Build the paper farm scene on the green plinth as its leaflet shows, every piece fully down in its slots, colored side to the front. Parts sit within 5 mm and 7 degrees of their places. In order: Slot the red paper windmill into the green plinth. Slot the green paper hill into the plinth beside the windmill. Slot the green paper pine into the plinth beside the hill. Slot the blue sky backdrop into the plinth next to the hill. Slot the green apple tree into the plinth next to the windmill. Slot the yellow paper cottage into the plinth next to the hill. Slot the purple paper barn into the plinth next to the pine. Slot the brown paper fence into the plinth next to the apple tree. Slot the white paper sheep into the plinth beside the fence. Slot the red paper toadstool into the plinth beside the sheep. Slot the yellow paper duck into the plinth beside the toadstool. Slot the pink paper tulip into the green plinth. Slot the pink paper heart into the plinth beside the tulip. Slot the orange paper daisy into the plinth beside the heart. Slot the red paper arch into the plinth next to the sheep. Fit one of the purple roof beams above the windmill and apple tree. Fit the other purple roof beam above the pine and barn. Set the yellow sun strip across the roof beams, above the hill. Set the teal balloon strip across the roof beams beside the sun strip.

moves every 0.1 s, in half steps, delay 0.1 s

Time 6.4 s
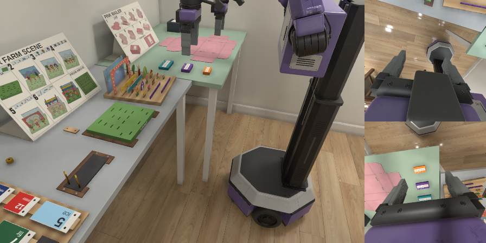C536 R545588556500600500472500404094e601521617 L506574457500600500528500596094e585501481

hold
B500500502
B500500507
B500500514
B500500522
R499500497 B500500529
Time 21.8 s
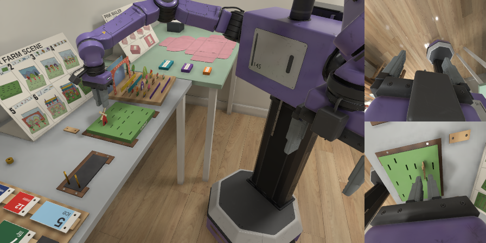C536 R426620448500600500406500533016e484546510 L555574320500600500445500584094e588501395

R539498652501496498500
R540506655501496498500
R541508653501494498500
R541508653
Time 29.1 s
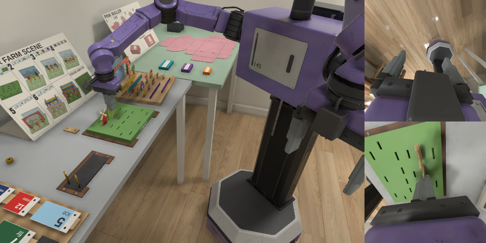C536 R429634455500600500406500533002e483553514 L555574320500600500445500584094e588501395

R500504500500500500514
hold
hold
R500498500
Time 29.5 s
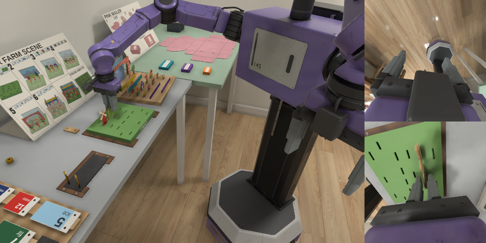C536 R429635455500600500406500533016e483553514 L555574320500600500445500584094e588501395

R500494500
R500480500
R499462502
R500430512
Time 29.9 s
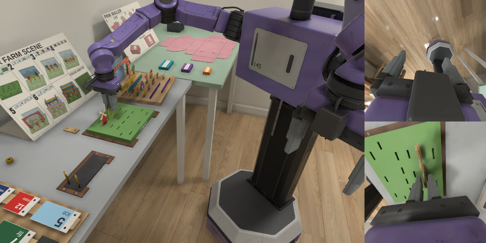C536 R429632455500600500406500533016e483552514 L555574320500600500445500584094e588501395

R500404528
R497396566500498500500
R498408604
R496430638501496498500
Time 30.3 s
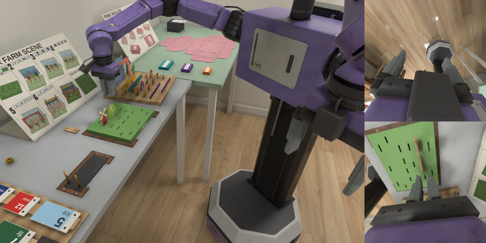C536 R428616463499600500406499533016e487546523 L555574320500600500445500584094e588501395

R497448655501496498500
R498462662501494498500
R498468662
R498470662501494498500
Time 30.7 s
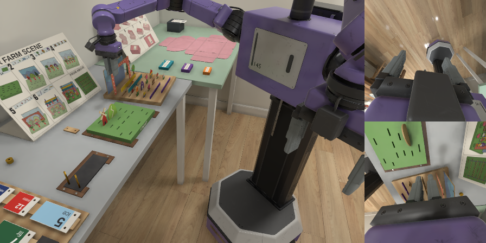C536 R428609486500600499405500531016e493546536 L555574320500600500445500584094e588501395

R497470664
R497472664503494499500
R497474664
R497482664503494499500e534568548
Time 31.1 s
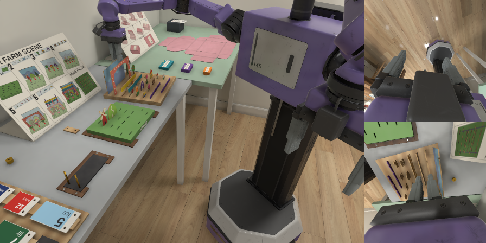C536 R427604513499600499404500528016e501552550 L555574320500600500445500584094e588501395

R497492664e528568535
R498518662501496498500
R497544655501496498500
R500578624
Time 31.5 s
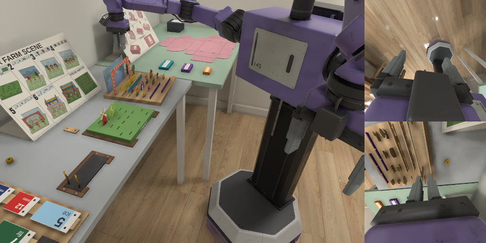C536 R426604542500600499403500525016e508565558 L555574320500600500445500584094e588501395

R500598589503496499500
R499596551
R501578526
R499546509
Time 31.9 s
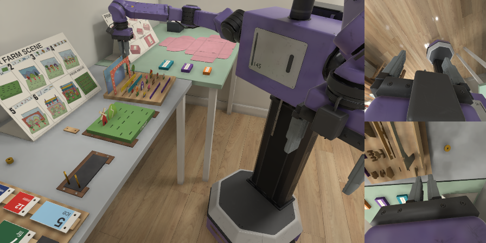C536 R426619554500600499403500523016e510571560 L555574320500600500445500584094e588501395

R501522503
hold
hold
hold
R500534500
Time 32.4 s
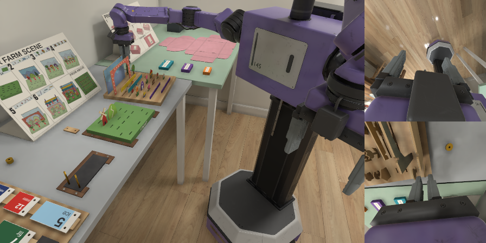C536 R426622554500600500403500523016e510572560 L555574320500600500445500584094e588501395

R500562500
R500568500501502498500
R500548500
hold
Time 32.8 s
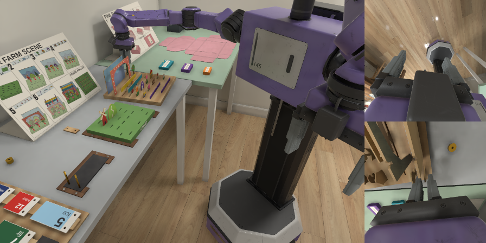C536 R426631554501600500403501523016e510571559 L555574320500600500445500584094e588501395

R501510498500500500484
hold
R500500500
hold
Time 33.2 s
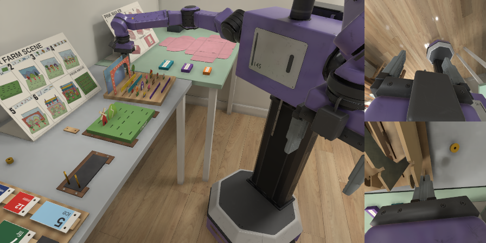C536 R426633554501600500403501524003e510571559 L555574320500600500445500584094e588501395

R500498500
R500482500
R500460500
R500424500
R500394500
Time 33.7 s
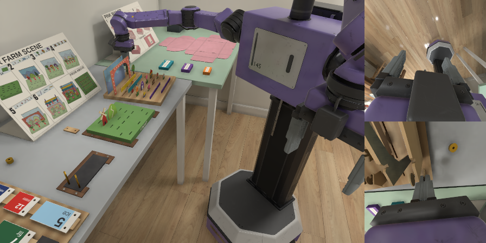C536 R426629554501600500403501524003e510571559 L555574320500600500445500584094e588501395

R501368498
R502352497500500500500
R503346483
R505354461500502500500
